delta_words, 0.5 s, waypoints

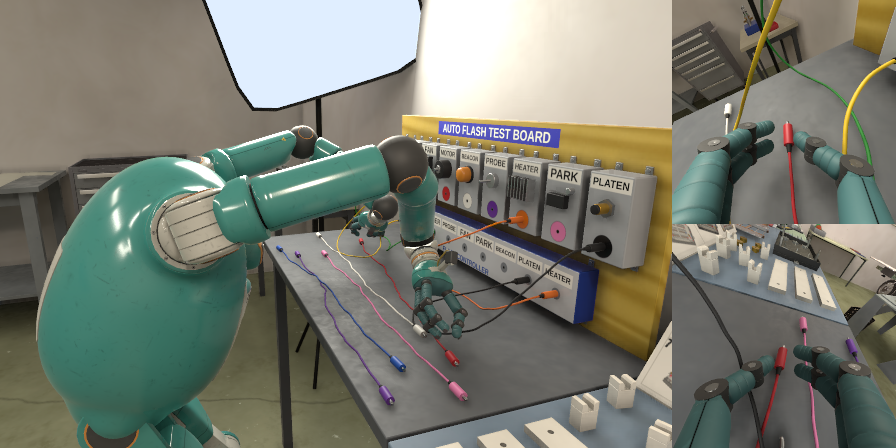R 202 413 795, 12 53 -84, -87 -36 -35, 20, tips 0 -19 146, 12 18 146, -12 18 147. L 85 414 1469, -20 53 82, 94 35 0, 20, tips 0 19 145, 12 -18 147, -12 -18 147. Base. Camera 462, 0 25 97, 100 2 0

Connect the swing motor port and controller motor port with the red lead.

R right 3 down 27 near 20 cw 2 open 1t500500500i500500500m500501500 L left 3 down 26 away 18 cw 7t500500500i500500499m500499500 B500500500
